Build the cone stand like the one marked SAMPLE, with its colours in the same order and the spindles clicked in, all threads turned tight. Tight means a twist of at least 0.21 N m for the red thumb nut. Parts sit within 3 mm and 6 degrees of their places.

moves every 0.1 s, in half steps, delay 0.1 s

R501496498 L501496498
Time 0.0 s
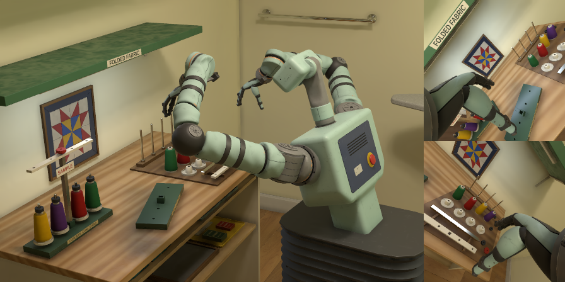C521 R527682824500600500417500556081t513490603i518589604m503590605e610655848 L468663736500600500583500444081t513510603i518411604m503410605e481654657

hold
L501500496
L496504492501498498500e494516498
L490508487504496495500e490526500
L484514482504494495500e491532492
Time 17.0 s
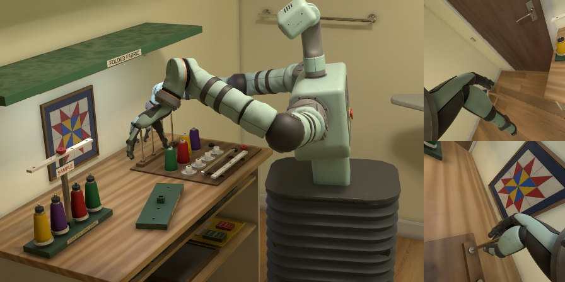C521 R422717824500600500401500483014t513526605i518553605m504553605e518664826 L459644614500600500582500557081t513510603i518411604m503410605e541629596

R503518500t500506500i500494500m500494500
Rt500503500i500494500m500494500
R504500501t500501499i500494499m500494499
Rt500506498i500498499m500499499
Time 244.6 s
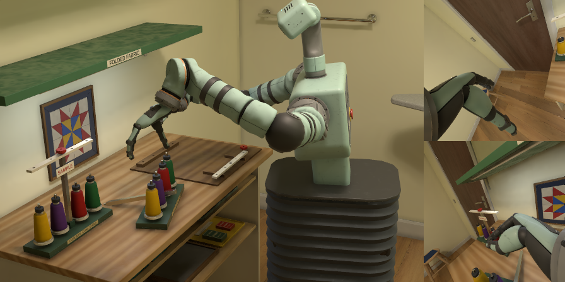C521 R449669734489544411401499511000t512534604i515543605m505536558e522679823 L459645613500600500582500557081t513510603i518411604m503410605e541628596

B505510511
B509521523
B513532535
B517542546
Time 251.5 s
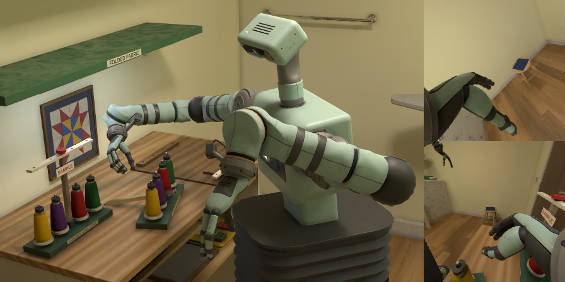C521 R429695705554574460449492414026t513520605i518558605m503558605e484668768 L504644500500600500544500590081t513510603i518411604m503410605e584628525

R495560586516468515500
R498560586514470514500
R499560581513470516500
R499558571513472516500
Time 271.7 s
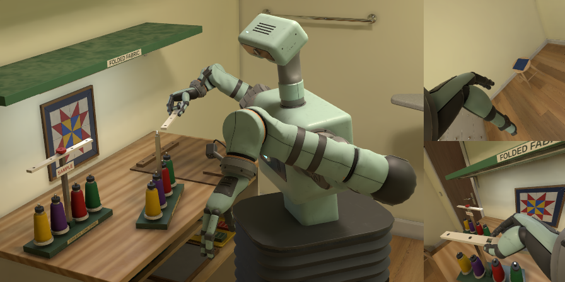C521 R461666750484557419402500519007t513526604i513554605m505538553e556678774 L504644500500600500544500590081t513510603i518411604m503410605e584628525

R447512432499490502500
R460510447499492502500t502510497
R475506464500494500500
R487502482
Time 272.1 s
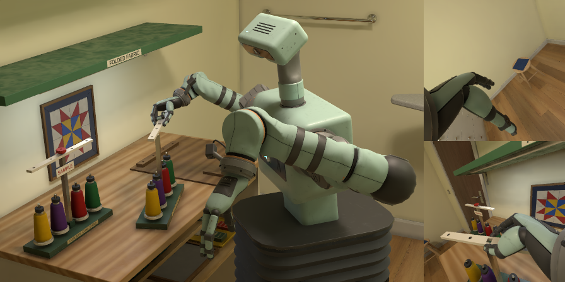C521 R451669736491556418401500512007t513526604i513554605m505538553e544681777 L504645500500600500544500590081t513510603i518411604m503410605e584628525

R495500493t502508498i501491498
Rt501505499i500495499
Rt501504499i500496499m500500501
Rm500500502
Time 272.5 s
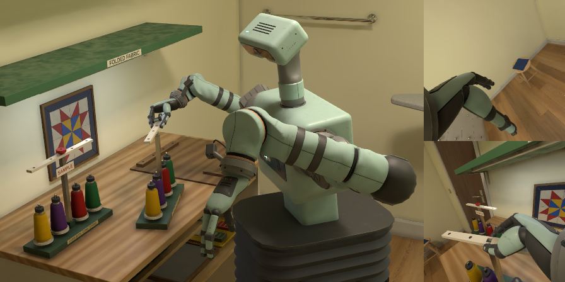C521 R450670734491557418401500511008t514525604i513554605m505538553e541681777 L504645500500600500544500590081t513510603i518411604m503410605e584628525

hold
Rt500504499m500500502
hold
hold
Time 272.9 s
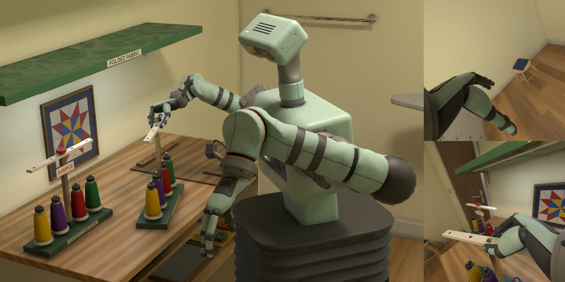C521 R450670734491557418401500511008t514525604i513554605m505537555e541681777 L504645500500600500544500590081t513510603i518411604m503410605e584628525

R503502503
R503510503
R503514503
R506514502
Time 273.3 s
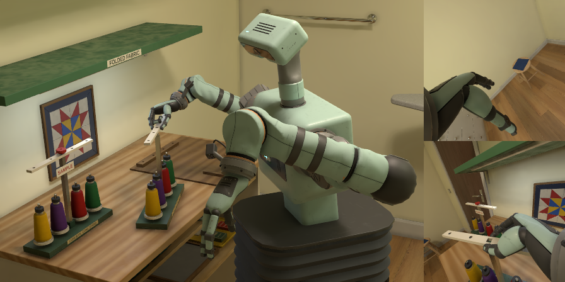C521 R450672735491556418401500511008t514525604i513554605m505537555e542681776 L504645500500600500544500590081t513510603i518411604m503410605e584628525

R504510501
R500506500
R498504499
R498504499
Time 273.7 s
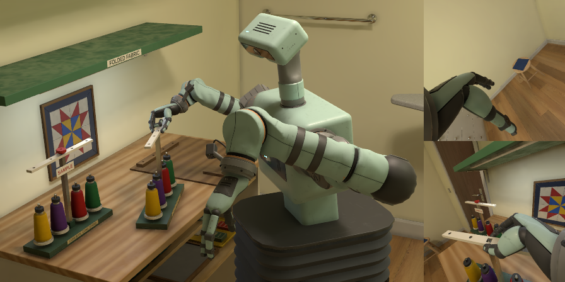C521 R450674735491557418401500511008t514525604i513554605m505537556e543683775 L504644500500600500544500590081t513510603i518411604m503410605e584628525

R500504500
R502504501
R502502501
hold
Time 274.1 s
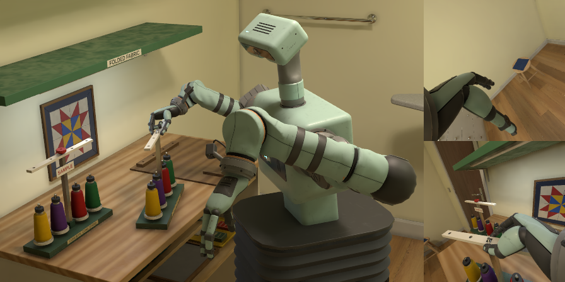C521 R450676734491557418401500511008t514525604i513554605m505537556e543684775 L504645500500600500544500590081t513510603i518411604m503410605e584628525

R502498501
hold
Rt500503500
Rt500501500i500499500
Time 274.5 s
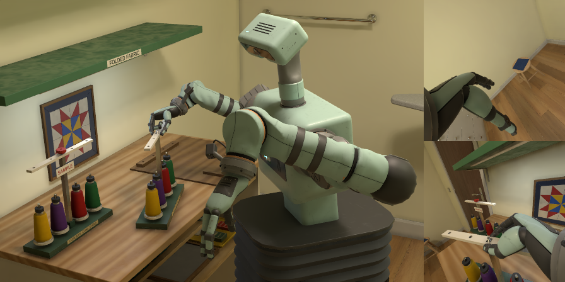C521 R450676734491557418401500511008t514525604i513554605m505537555e543684775 L504645500500600500544500590081t513510603i518411604m503410605e584628525

R504498501t500499500i500501500
Ri500502500
R502498501t500498500i500502500
Rt500498500i500503500
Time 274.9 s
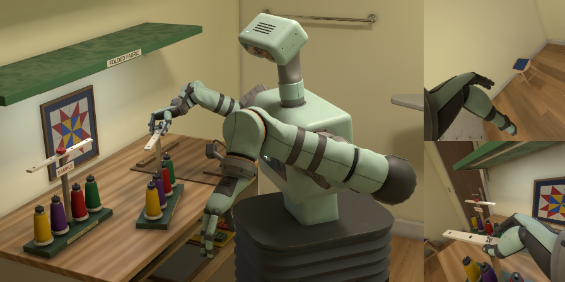C521 R450676734491557418401500511010t513524605i513556605m505537556e543684775 L504645500500600500544500590081t513510603i518411604m503410605e584628525

Rt500495500i500505500m500500501
Ri500504500m500499503
R502494510i500502500m500499504
R506482538m500500504e502494504
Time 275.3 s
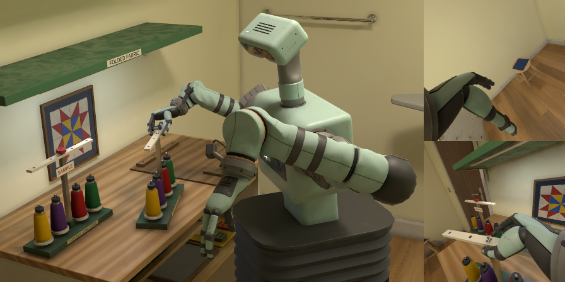C521 R450676735491557418401500511017t513520605i513561606m505537558e543684775 L504645500500600500544500590081t513510603i518411604m503410605e584628525

R510474567500502500500t499497500i500502500m500500504e508488506
R515480589500512500500t499494500i500505500m500500502
R519486600502520501500m500500502
R521492604500524500500
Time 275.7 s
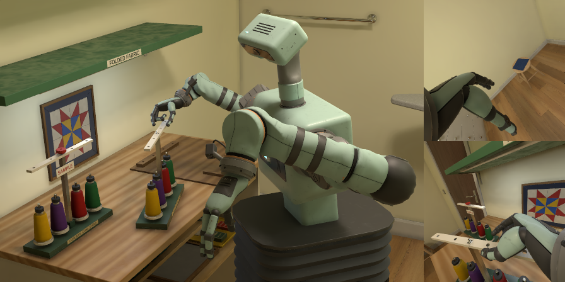C521 R452673751486557419401500517022t513516605i513564606m505537562e545682776 L504645500500600500544500590081t513510603i518411604m503410605e584628525

R521496604500528500500
R521498604500530500500e521500493
R520500606500530500500
R519500605500528500500
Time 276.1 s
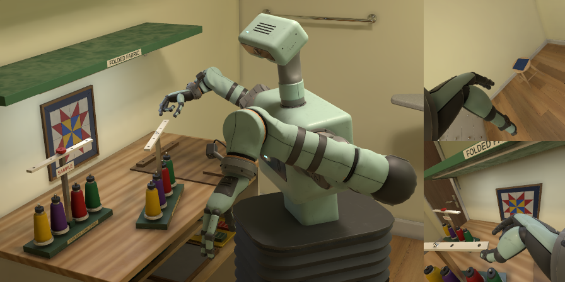C521 R456672774470556423407500537025t512513605i513566606m505537563e551680775 L504644500500600500544500590081t513510603i518411604m503410605e584628525

R519498605502528501500
R520498606502530501500
R521500604500530500500
R523500603501530498500
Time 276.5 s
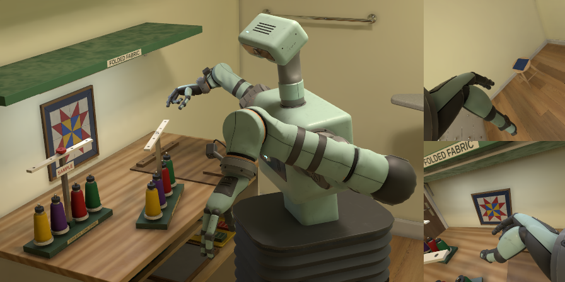C521 R459672797454556431417500556025t512513605i513566606m505537563e553679775 L504644500500600500544500590081t513510603i518411604m503410605e584628525

R527506601501530498500e495496503
R536514596500532500500
R547524589500534500500
R560536576503534500500
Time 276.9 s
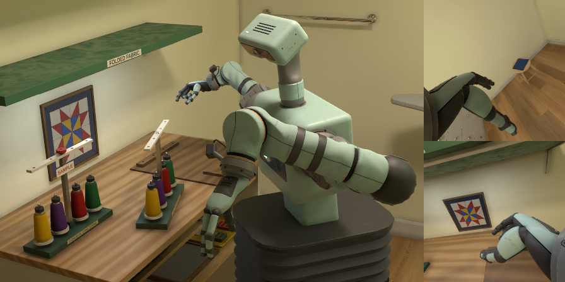C521 R466675819440556443431500573025t512513605i513566606m505537563e553677776 L504644500500600500544500590081t513510603i518411604m503410605e584628525

R570546564503532500500
R575552550500532500500
R578556540500530500500
R581558537500528500500e527536463
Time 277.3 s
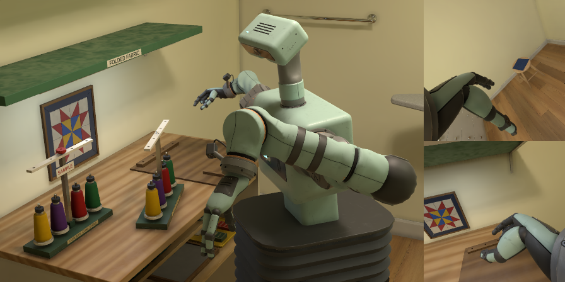C521 R481685833428556459451500587025t512513605i513566606m505537563e559682771 L504644500500600500544500590081t513510603i518411604m503410605e584628525

R579560535500528500500e522536463
R579560535501528498500e518532465
R579558535501528498500
R579558535500528500500
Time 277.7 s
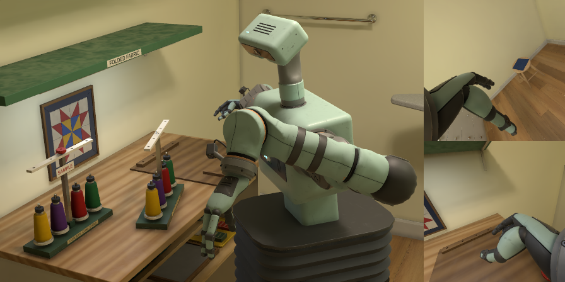C521 R498699841421556475470500595025t512513605i513566606m505537563e564689763 L504644500500600500544500590081t513510603i518411604m503410605e584628525

R581560534500528500500
R579558535500528500500
R576558536500528500500
R578560534498530499500
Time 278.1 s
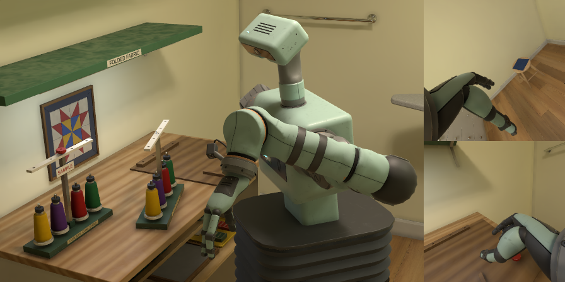C521 R516712850417556492491500600025t512513605i513566606m505537563e565694758 L504644500500600500544500590081t513510603i518411604m503410605e584628525

R575560534498530499500
R572556535501528498500
R556552532501524498500
R520542523501516498500
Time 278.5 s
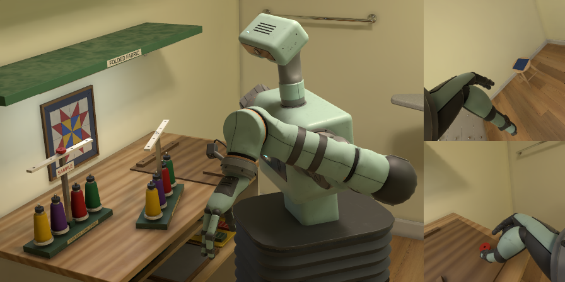C521 R532726858418556509512500599025t512513605i513566606m505537563e564696758 L504644500500600500544500590081t513510603i518411604m503410605e584628525

R492528514
R488512506
hold
hold
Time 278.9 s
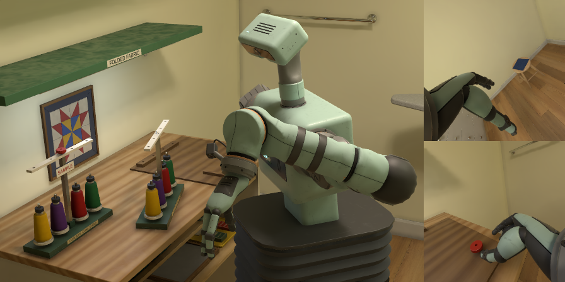C521 R532731860418556514516500599025t512513605i513566606m505537563e560696760 L504644500500600500544500590081t513510603i518411604m503410605e584628525

hold
hold
R499498502
hold
hold
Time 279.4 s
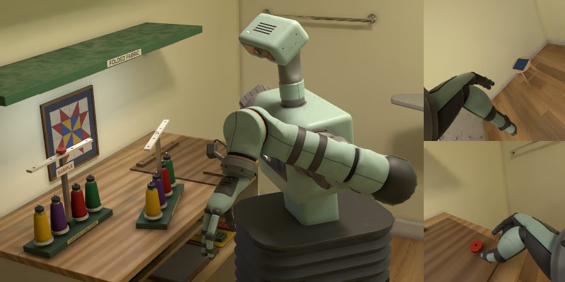C521 R532731860418556514516500599025t512513605i513566606m505537563e560696760 L504644500500600500544500590081t513510603i518411604m503410605e584628525

hold
R473514504
R450530508t500504500i500497500
R450532508t500506500i500494500
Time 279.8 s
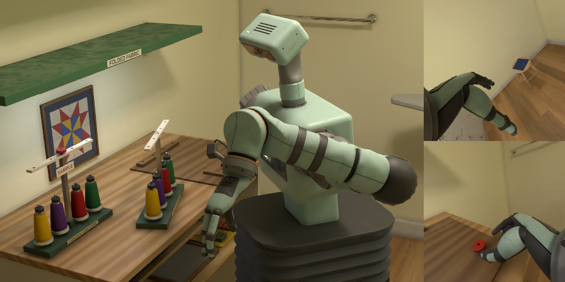C521 R528734861418556514516500599025t512513605i513566606m505537563e558696760 L504644500500600500544500590081t513510603i518411604m503410605e584628525

R464524507
R481510505t500505500i500494500
R494500501t500504500i500494500
Rt500504500i500494500
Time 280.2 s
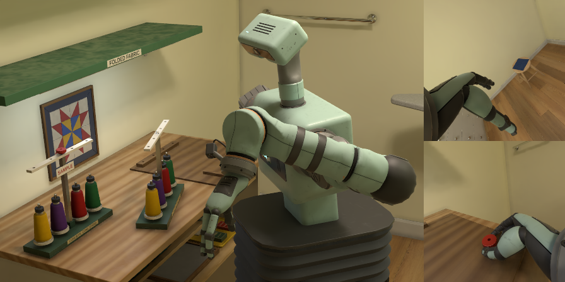C521 R522738862418556514516500599016t513519605i513559606m505537563e552697763 L504644500500600500544500590081t513510603i518411604m503410605e584628525

Rt500503499i500496499
Rt501509498i501491498m500500498
Rt501514496i502487496m500500497
Ri502487496 L500496500
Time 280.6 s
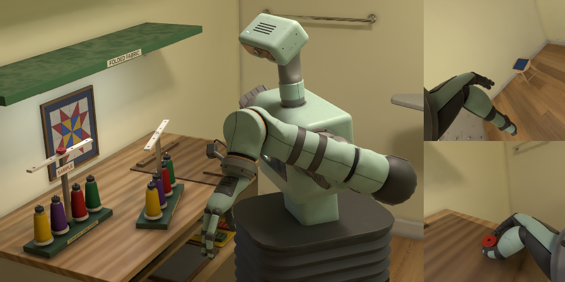C521 R522738862418556514516500599014t512520604i513557606m505537562e552697763 L504644500500600500544500590081t513510603i518411604m503410605e584628525

R500490500499500502500t501515496i502485495m500500497e502490501 L503486500e502490501
R500474500i502485496e507476501 L503470500e506470502
R500458500m500500497e517464498 L504456501499500502500e508450506
R501448498e524460496 L503446503e507440508
